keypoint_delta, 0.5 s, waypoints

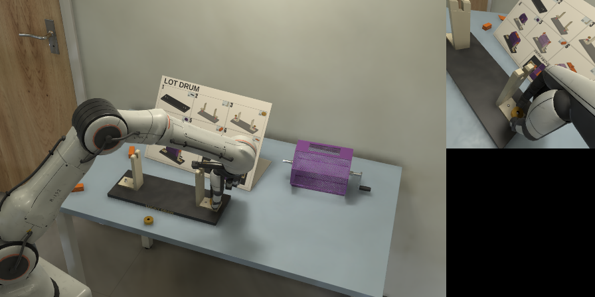R -15 1070 1237, -14 99 -6, -8 4 100, 11, tips 21 43 177, 22 87 178, 9 63 100, -14 57 89, -30 57 80. Base. Camera 1116, 1 58 82, 100 -1 0

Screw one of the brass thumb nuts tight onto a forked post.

R501500497493501516502500495t502517495i502483495m500500492r499501492l500502494 B500500500
